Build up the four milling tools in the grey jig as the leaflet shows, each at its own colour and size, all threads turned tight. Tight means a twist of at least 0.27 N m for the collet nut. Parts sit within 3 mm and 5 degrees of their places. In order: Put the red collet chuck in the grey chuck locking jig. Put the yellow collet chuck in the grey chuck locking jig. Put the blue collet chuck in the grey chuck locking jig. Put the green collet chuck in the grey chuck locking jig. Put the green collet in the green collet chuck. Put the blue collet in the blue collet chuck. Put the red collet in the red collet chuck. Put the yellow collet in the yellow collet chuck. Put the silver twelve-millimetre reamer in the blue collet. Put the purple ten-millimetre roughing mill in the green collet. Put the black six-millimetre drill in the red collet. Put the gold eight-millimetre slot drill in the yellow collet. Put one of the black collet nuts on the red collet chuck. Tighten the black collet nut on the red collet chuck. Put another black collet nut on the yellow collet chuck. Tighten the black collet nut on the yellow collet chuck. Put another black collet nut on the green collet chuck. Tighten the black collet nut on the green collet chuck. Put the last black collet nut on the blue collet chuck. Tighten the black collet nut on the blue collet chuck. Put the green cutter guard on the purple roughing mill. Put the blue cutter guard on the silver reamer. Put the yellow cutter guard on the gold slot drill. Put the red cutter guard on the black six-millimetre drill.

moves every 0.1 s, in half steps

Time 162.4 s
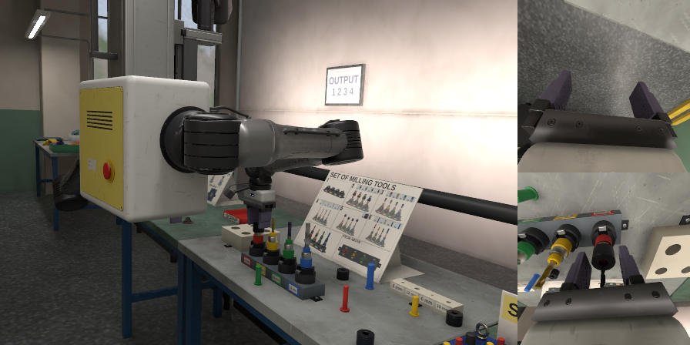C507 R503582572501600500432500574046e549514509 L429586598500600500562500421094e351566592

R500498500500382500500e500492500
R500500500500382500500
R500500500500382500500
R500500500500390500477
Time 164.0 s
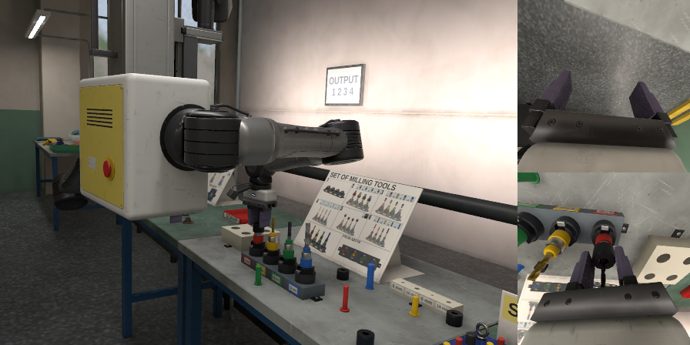C507 R503582572501600500435500576035e549514508 L429586598500600500562500421094e351565592

R498500500500618500500e500498500
R498500500500618500500
R498500500500618500500
R500500500500618500500
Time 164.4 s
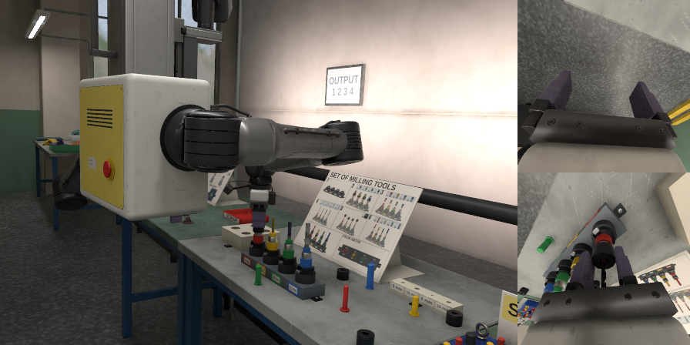C507 R503582572501600500517500599035e549514508 L429587598500600500562500421094e351565592

R500500500500618500500e500500500
R500500502500616500500
R498500502500616500500
R498500502502618500500e500506500
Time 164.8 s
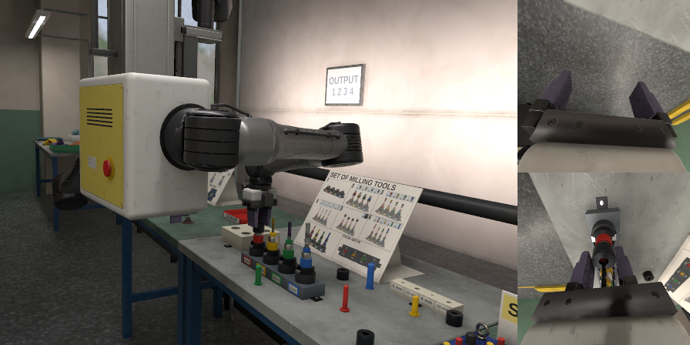C507 R503582572500600499586500551035e549515508 L429587598500600500562500421094e351565592

R500500500502618500500
R500500502502616500500
R500500502500618500500e500500500
R500500502500618500500
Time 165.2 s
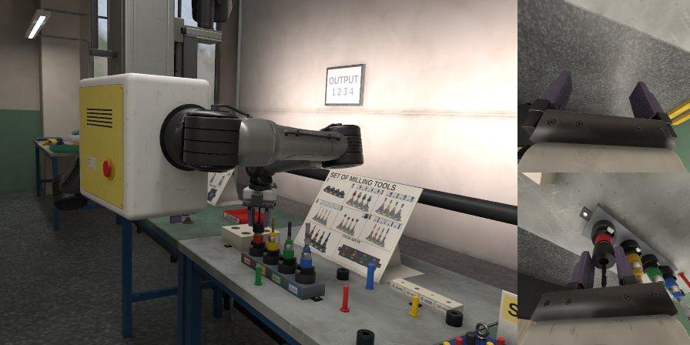C507 R503582572500600500594500467035e549516508 L429587598500600500562500421094e351565592

R500500502500618500500
R500500500500618500500
R500500500500618500500e500500500
R500500500500616500500
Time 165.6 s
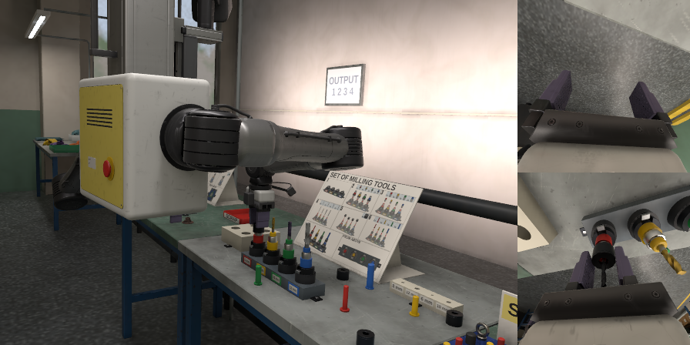C507 R503582572500600500535500406035e550517508 L428586598500600500562500421094e351565592

R500500502500618500500
R500500500500610500511
R500500500500570500500
R500500500500526500500
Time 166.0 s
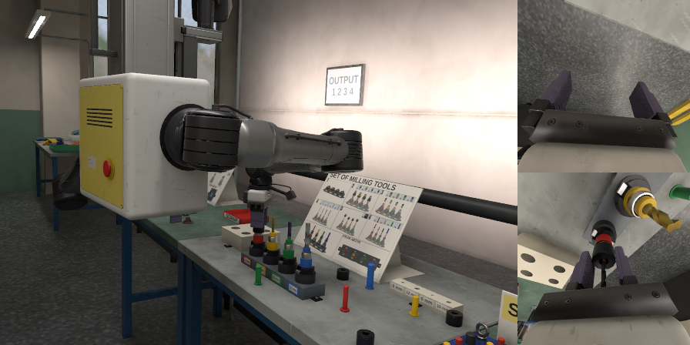C507 R503583572500600500473500404035e550519507 L428586598500600500562500421094e351565592

hold
hold
hold
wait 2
R500500500500452500500e500488502
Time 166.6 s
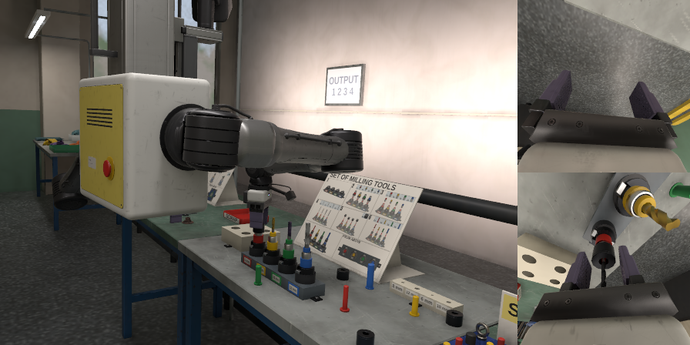C507 R503583572500600500472500404046e550519507 L428587598500600500562500421094e351565592

R500500500500404500500
R500500500500384500500
R500500500500382500500
R500500500500382500500e497492504
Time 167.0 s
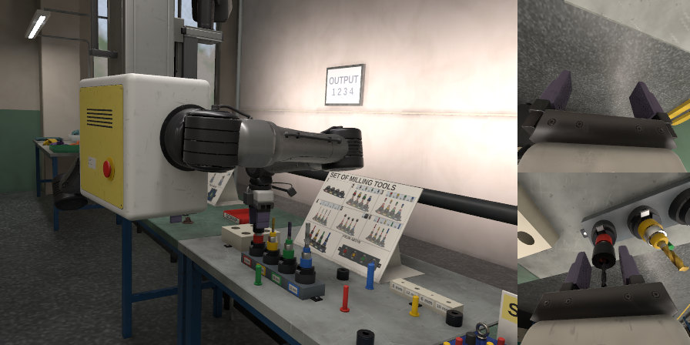C507 R503582572500600500548500412046e550518507 L428586598500600500562500421094e351565592

R500500500500382500500
R500500500500382500500
R500500500500382500500e500494502
R500498500500382500500
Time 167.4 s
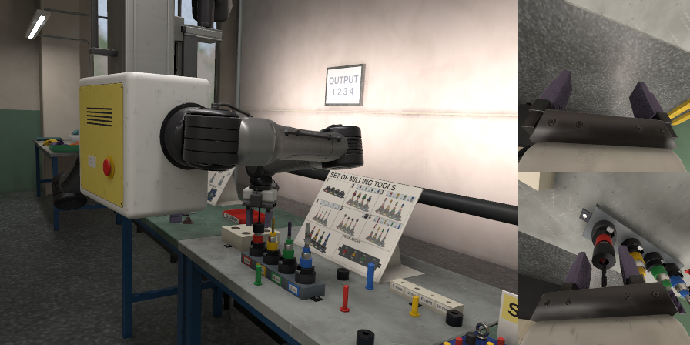C507 R503583572500600500598500481046e550516508 L428587598500600500562500421094e351565592

R500498500500384500500
R500500500500382500500e497492504
R500502500500382500500
R500500500500382498500
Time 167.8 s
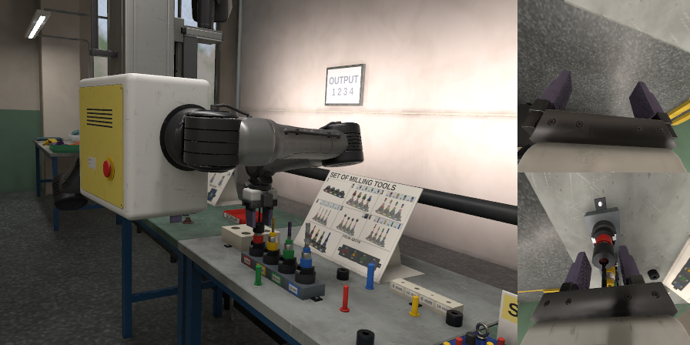C507 R503582572500600500578500563046e549515508 L428586598500600500562500421094e351565592

R500500500500382498500
R500498500500384500500e497494504
R500500500500384500500
R500500500500382500500
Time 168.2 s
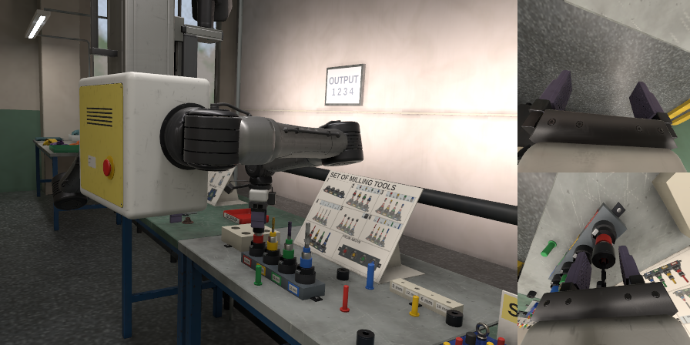C507 R503582572500600500502500600046e549514508 L428586598500600500562500421094e351565591

R500500500500382500500e500496500
R500498500500382500500
R500500500500382500500
R500500500500382500500e500492502
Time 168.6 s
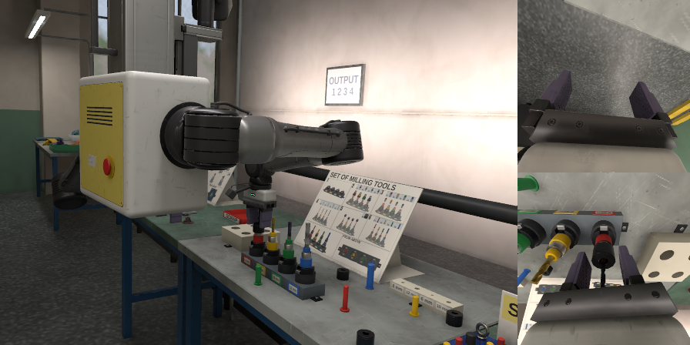C507 R503582572500600500425500566046e549514508 L429587598500600500562500421094e351564591

R500500500500382500500
R500498500500384500500
R500498500500392500477e500496500
R500500500500430500500
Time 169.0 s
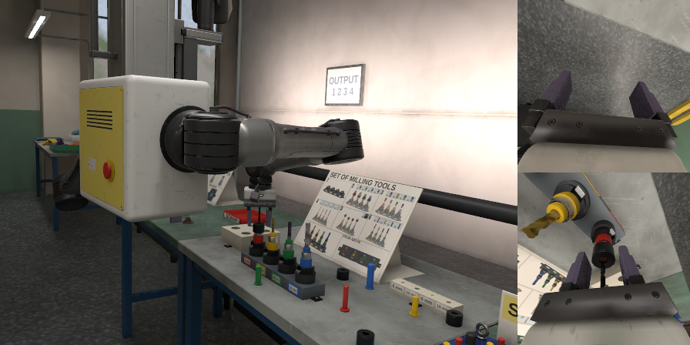C507 R503582572500600500401500487046e549513508 L429586599500600500562500421094e351566592

hold
hold
hold
hold
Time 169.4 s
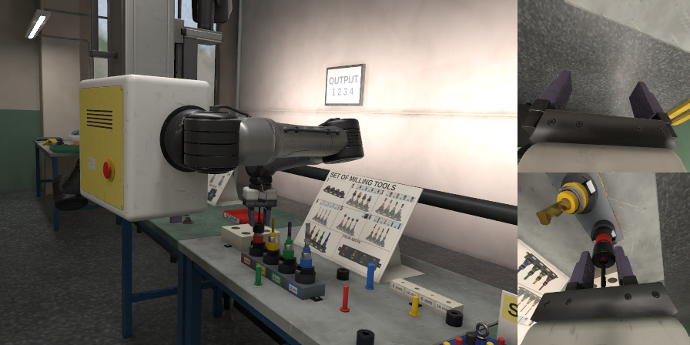C507 R503582572500600500403500476035e549513508 L429586598500600500562500421094e351566592

R500502500500508500500
R500502500500548500500
R500502500500592500500
R500502500500614500500e500502500
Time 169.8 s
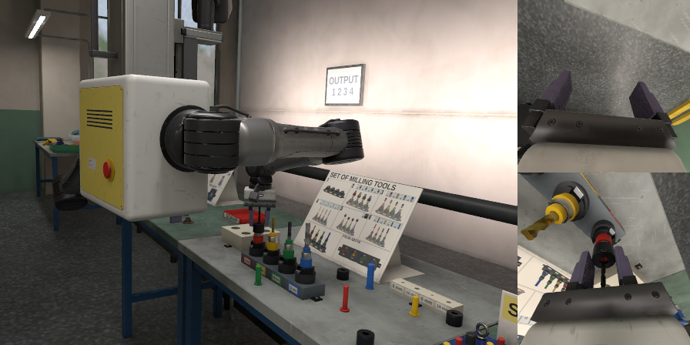C507 R503582572500600500401500510035e549513508 L428586598500600500562500421094e351566592

R500502500500618500500
R500502500500618500500
R500502500500618500500e497498504
R500502500500618500500
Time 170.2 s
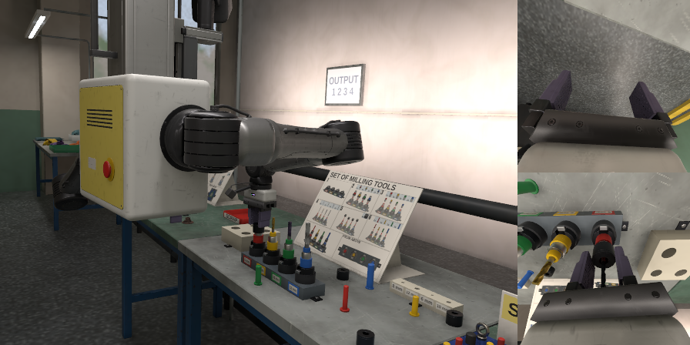C507 R503582572500600500444500583035e549513508 L429587598500600500562500421094e351565592

R498502500500618500500
R498502500500618500500
R498502500500618500500e500506500
R498502500500618500500
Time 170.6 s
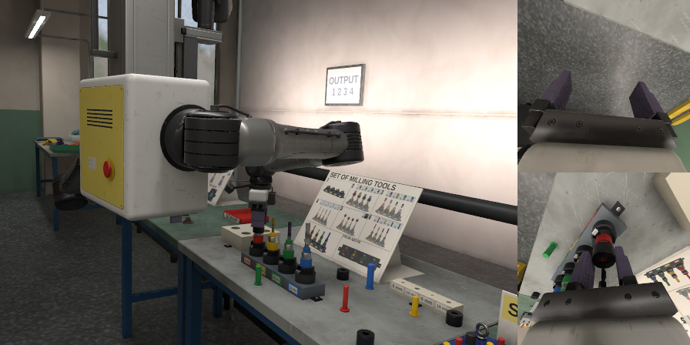C507 R503582572500600500527500596035e549515508 L429587598500600500562500421094e351565592

R498502502500618500500e500498500
R500502502500616500500
R500502502500616500500
R500502502500618500500
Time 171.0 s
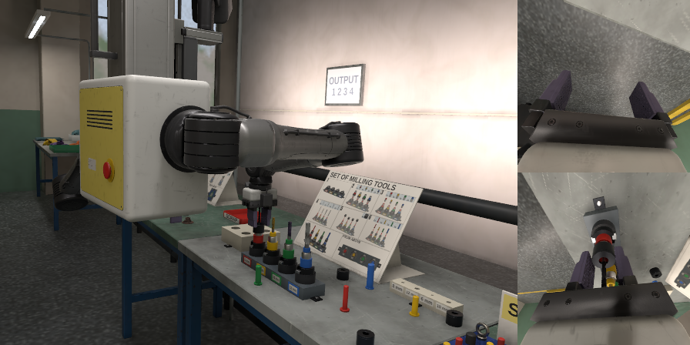C507 R503582572500600499591500541035e549515508 L429587598500600500562500421094e351566592

R500502502502618500500e500502500
R500502502502618500500
R500502502500618500500
R500502502500616500500
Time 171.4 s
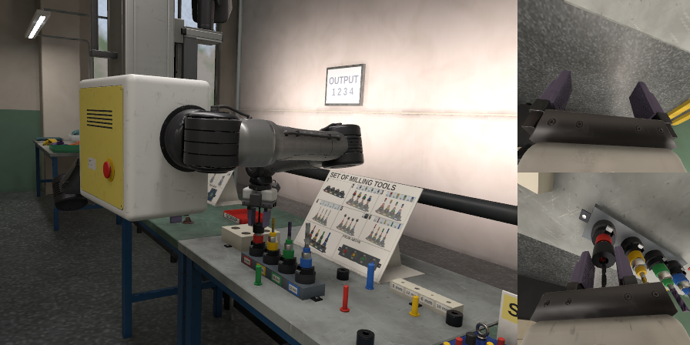C507 R503582572500600500590500457035e549516508 L429587598500600500562500421094e351566592

R500502502500618500500e500506498
R500502502502618500500
R500502502500618500500e500504500
R500502502500618500500
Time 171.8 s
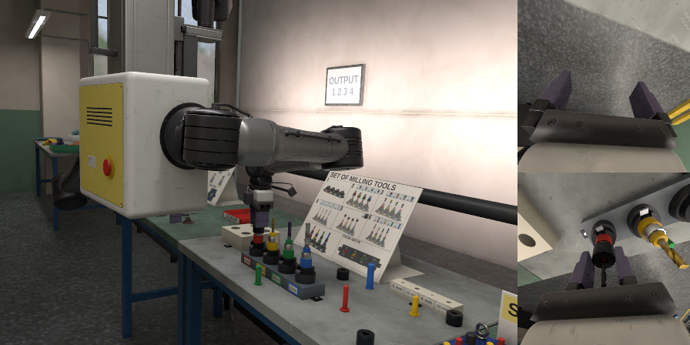C507 R503582572500600500525500403035e550517508 L428587598500600500562500421094e351565591

R500502500502610500511
R500502500502568500500
R500500502500526500500
hold
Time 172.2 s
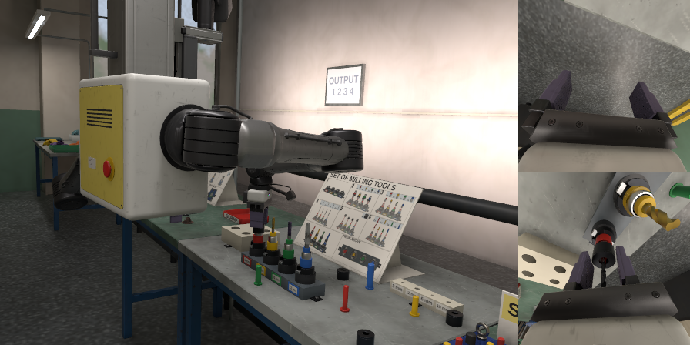C507 R503583572500600500472500404043e550519507 L429586598500600500562500421094e351565592

R500500500
hold
hold
hold
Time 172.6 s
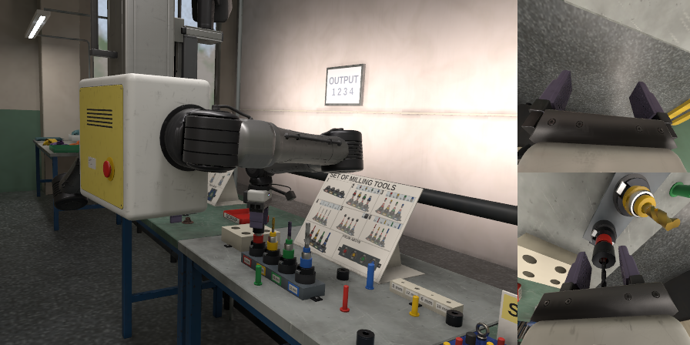C507 R503583572500600500472500404046e550519507 L429586598500600500562500421094e351565592

R500500500500450500500e500488502
R500500500500402500500
R500500500500384500500
R500500500500382500500
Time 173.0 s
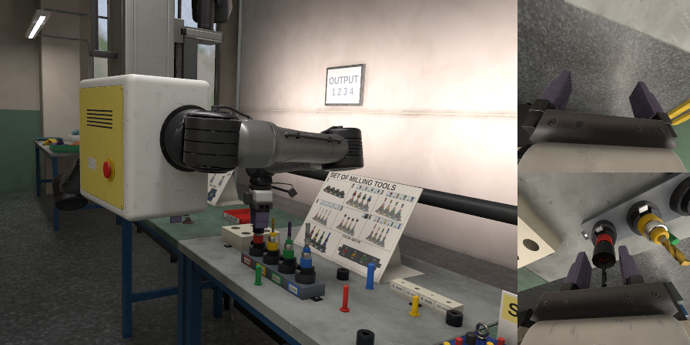C507 R503583572500600500539500408046e550518507 L429586598500600500562500421094e351565592

R500500500500382500500e497492504
R500500500500382500500
R500498500500384500500
R500500500500382500500e497494504
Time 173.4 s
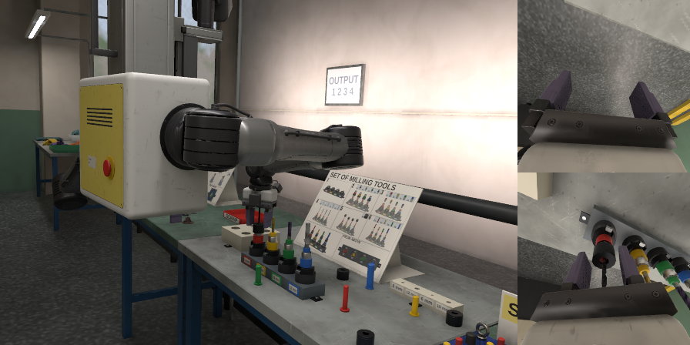C507 R503582572499600500595500470046e550517508 L428587598500600500562500421094e351565592

R500498500500382498500
R500500500500382498500
R500502500500384500500e500494502
R500500500500382500500
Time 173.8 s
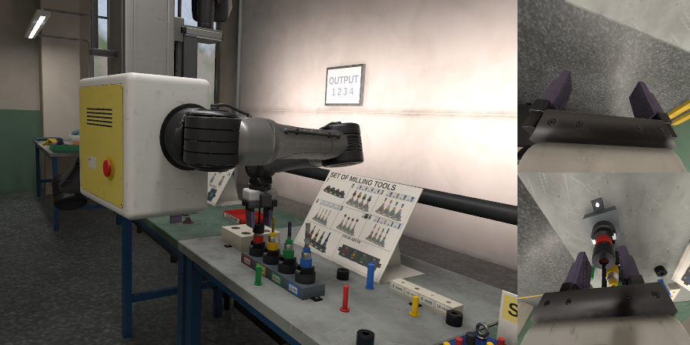C507 R503583572500600500584500554046e549515508 L428587598500600500562500421094e351565592

R500498500500382500500
R500498500500382500500e497492504
R500500500498384500500
R500500500500382498500
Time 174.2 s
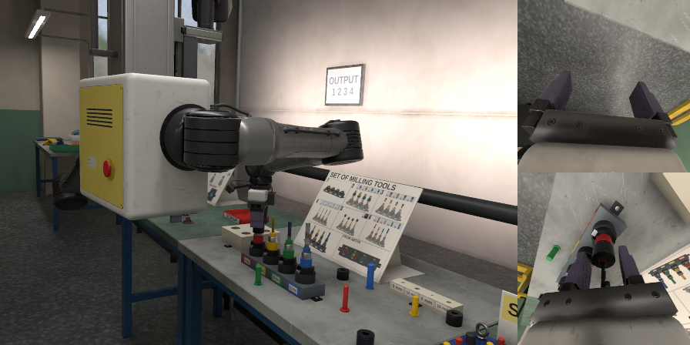C507 R503582572500600500512500599046e549514508 L428586598500600500562500421094e351565592

R500500500500382500500
R500500500500382500500e500496500
R500500500500382500500
R500500500500382500500
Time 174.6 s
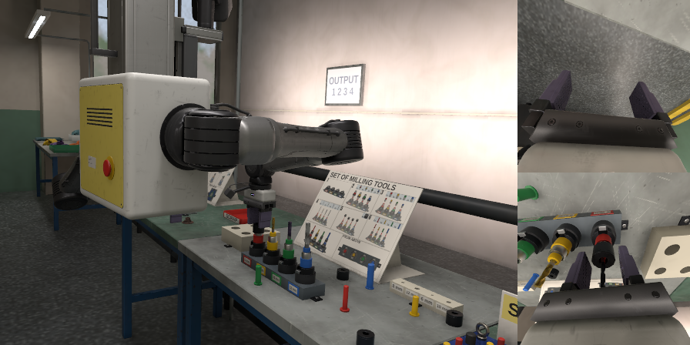C507 R503582572500600500432500573046e549514508 L429586599500600500562500421094e351565592

R500500500500382500500e500496500
R500498500500384500500
R500498500500382500500
R500500500500390500477e500498500
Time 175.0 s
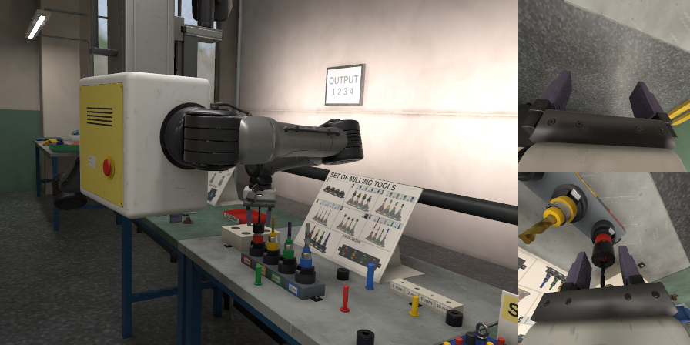C507 R503582572500600500400500495046e549513508 L428587598500600500562500421094e351565591

R500500500500432500500
R500500500500474500500
hold
hold
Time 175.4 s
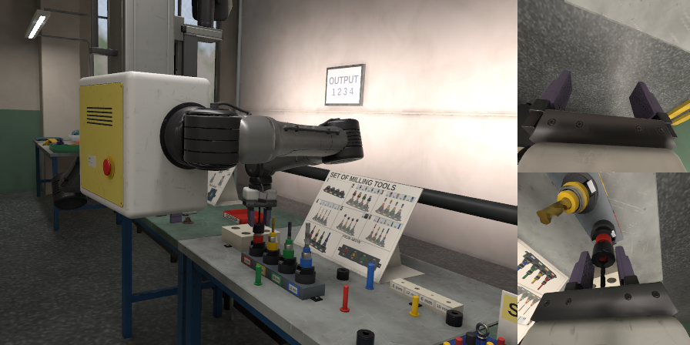C507 R503582572500600500403500474036e549513508 L428587598500600500562500421094e351565591

hold
R500500500500508500500
R500500500500550500500
R500500500500594500500e500500500
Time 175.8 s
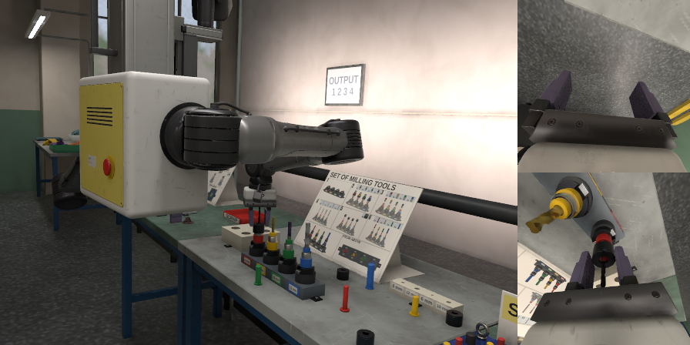C507 R503582572500600500400500499035e549513508 L428587598500600500562500421094e351565591

R500500500500614500500
R500500500500616500500e500500500
R500500500500618500500
R500500500500618500500e500500500
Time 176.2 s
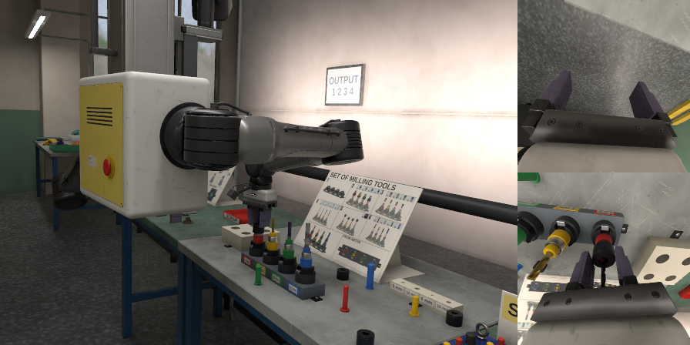C507 R503582572500600500434500576035e549514508 L429587598500600500562500421094e351565591

R500500500500618500500
R500500500500616500500
R498500500500618500500e500502500
R498500500500618500500
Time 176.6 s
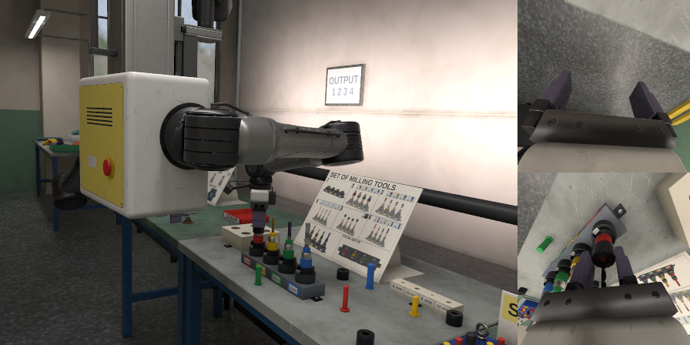C507 R503582572500600500516500599035e549514508 L429587598500600500562500421094e351565591

R498500502500618500500e500500500
R500500502500618500500
R500500502500618500500
R500500502502616500500e500504500
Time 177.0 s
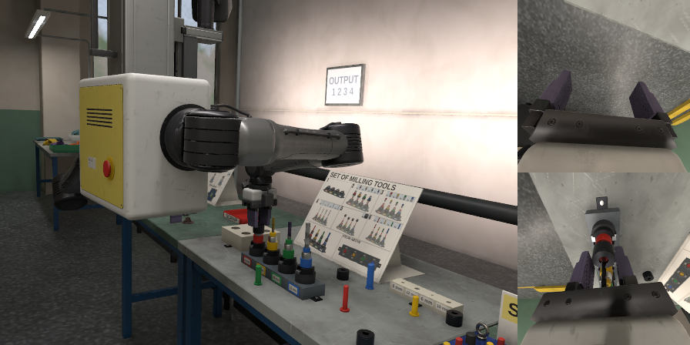C507 R503582572500600499586500552035e549515508 L428586598500600500562500421094e351565592

R500500502502618500500
R500500502500618500500e500504500
R500500502500618500500
R500500502500616500500e500500500
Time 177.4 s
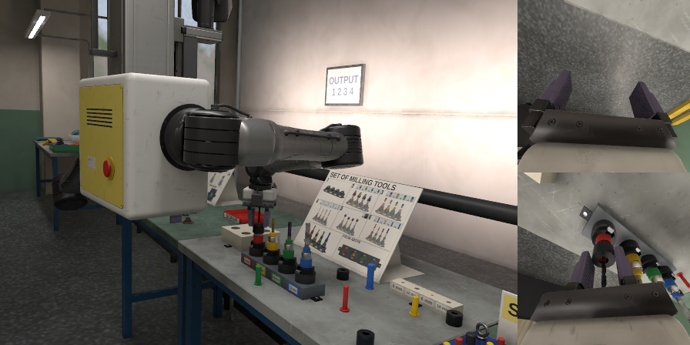C507 R503582572500600499595500468035e549516508 L428587598500600500562500421094e351565592

R500500502502618500500
R500500502502618500500
R500500502500618500500e500504500
R500500502500618500500
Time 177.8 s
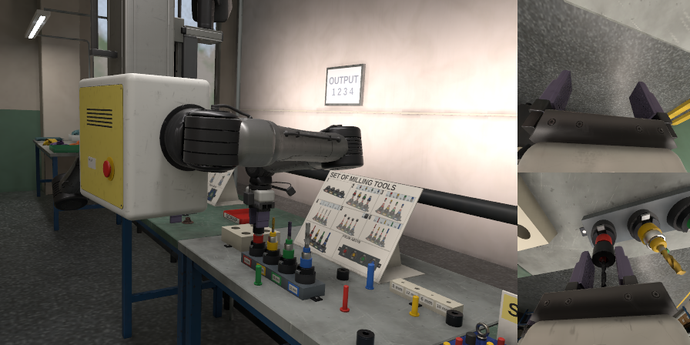C507 R503582572500600500536500407035e549517508 L429587598500600500562500421094e351565592

R500500502500618500500
R500500500502610500511
R500500500502568500500e500502500
R500500502500526500500
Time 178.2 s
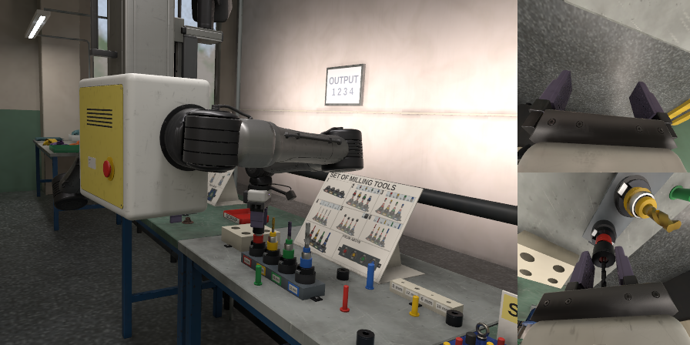C507 R503582572500600500474500403040e550518507 L428586598500600500562500421094e351565592

hold
hold
hold
hold
hold
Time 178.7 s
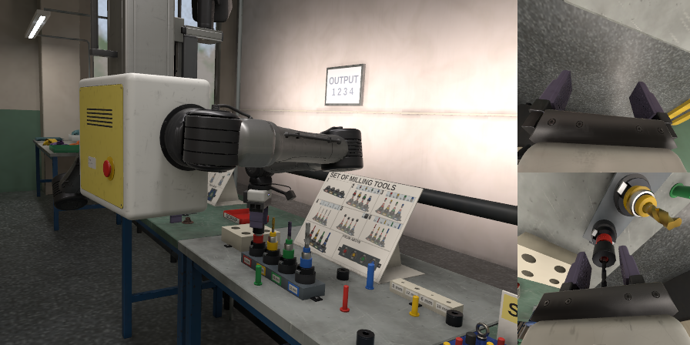C507 R503582572500600500473500404046e550518508 L428587598500600500562500421094e351565592

R500500498500450500500
R500500498500402500500
R500500500500384500500e500494500
R500500500500384500500
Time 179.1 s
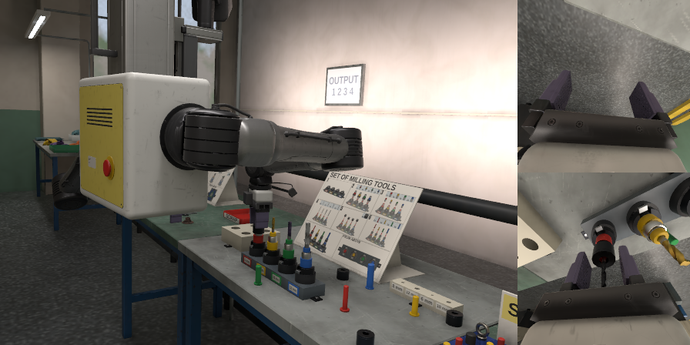C507 R503582572500600500539500408046e550518507 L428586598500600500562500421094e351565592

R500500500500382500500e500488502
R500502500500382500500
R500498500500382500500
R500498500500382500500e500494500
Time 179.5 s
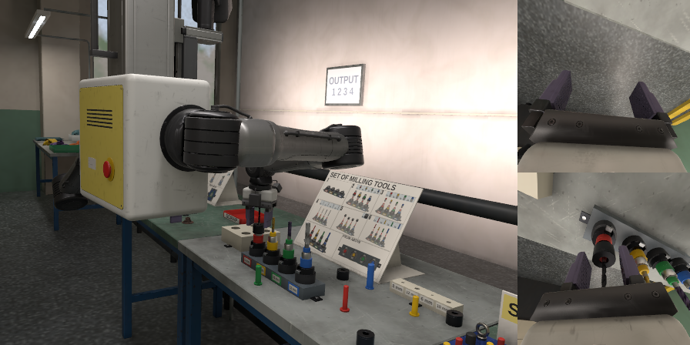C507 R503582572500600500596500471046e550516508 L429586598500600500562500421094e351565592

R500500500500382500500
R500500500500382500500
R500502498500382500500e500496500
R500500500500382500500
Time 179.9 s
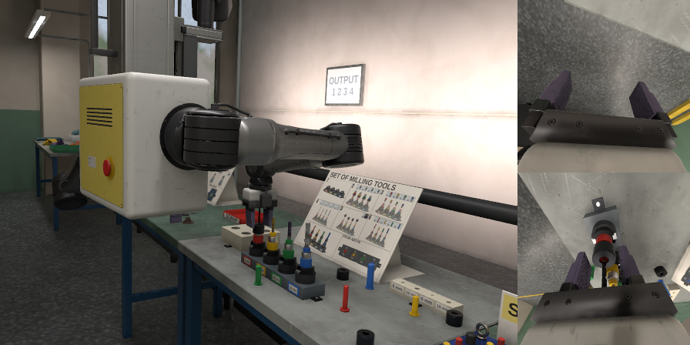C507 R503582572499600500584500555046e550516508 L428586598500600500562500421094e351565592

R500500500500382498500e497490504
R500500500500382498500
R500500500500382500500
R500500500500382500500e500498500
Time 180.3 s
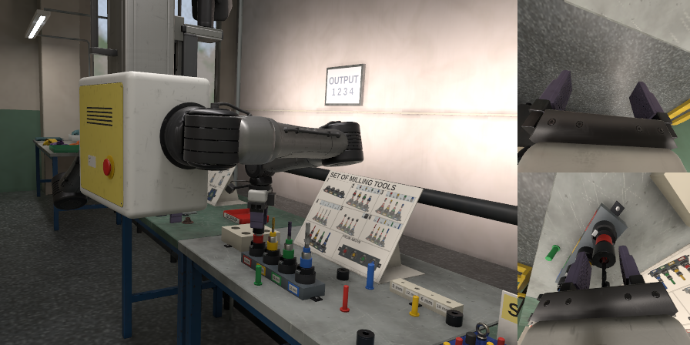C507 R503583572500600500511500599046e549515508 L428587598500600500562500421094e351565591

R502500500500382500500
R500500500500382500500
R500500500500382500500e500496500
R500500500500382500500
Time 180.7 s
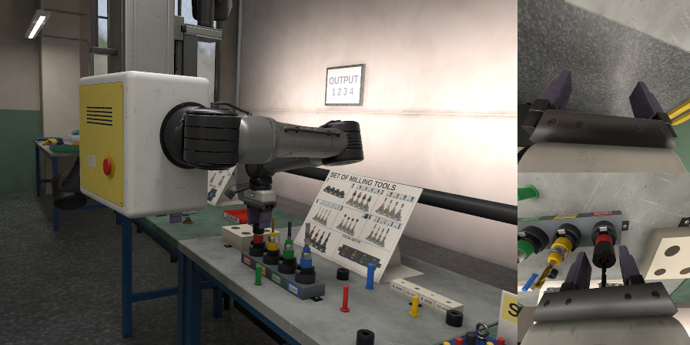C507 R503583572500600500431500572046e549514508 L428586598500600500562500421094e351564591

R500500502500382500500
R500500500500382500500e500492502
R500498500500382500500
R500498500500390500477
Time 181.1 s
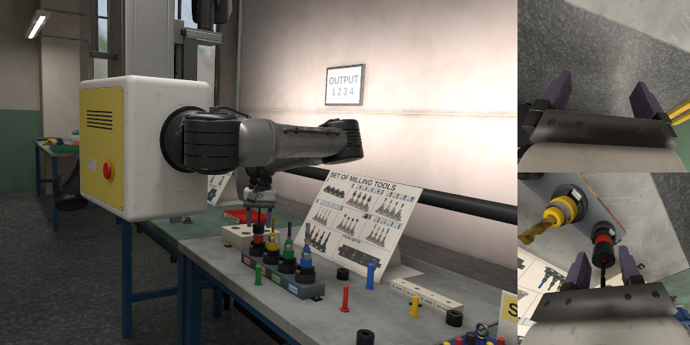C507 R503582572500600500400500493046e549513509 L429586598500600500562500421094e351566592

R500498500500432500500
R500502500500476500500
hold
hold
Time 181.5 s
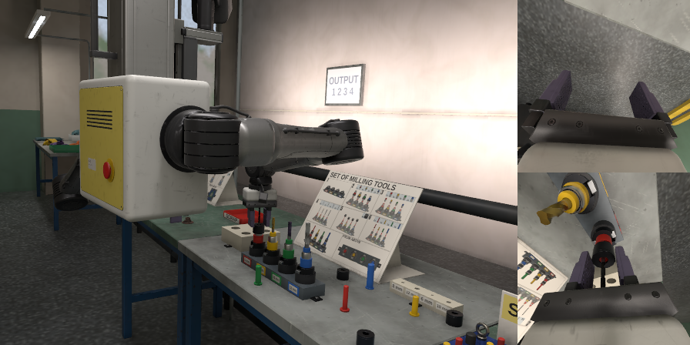C507 R503582572500600500404500474036e549513508 L429586598500600500562500421094e351566592

hold
R500500500500508500500
R500500500500544500500e500496500
R500500500500586500500
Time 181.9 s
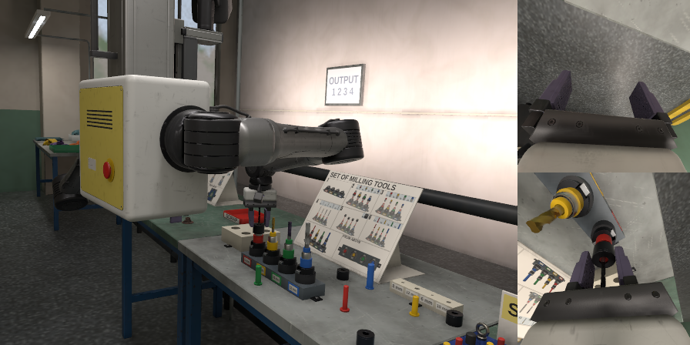C507 R503582572500600500400500496035e549513509 L428586598500600500562500421094e351566592

R500500500500606500500
R500500500500610500500e500500500
R500500500500610500500
R500500500500610500500
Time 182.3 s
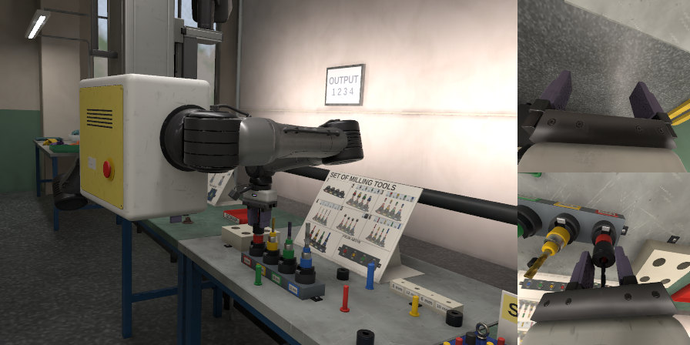C507 R503583572500600500428500570035e549514508 L429587598500600500562500421094e351565592

R500500500500610500500e500500500
R500500500500610500500
R500500500500610500500
R500500500500610500500e500502500
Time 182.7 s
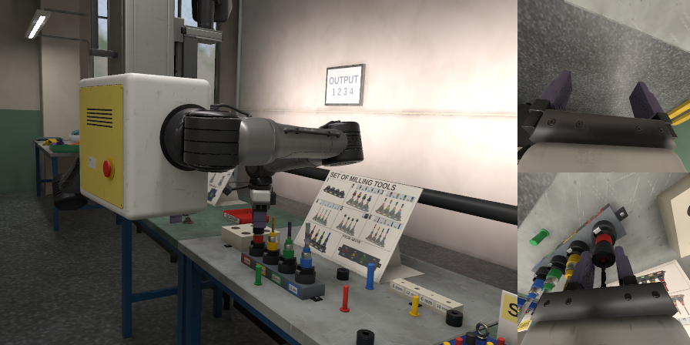C507 R503583572500600500501500600035e549514508 L428587598500600500562500421094e351565592

R500500500500610500500
R500500500500610500500
R500500500500612500500e503502496
R500500500500612500500
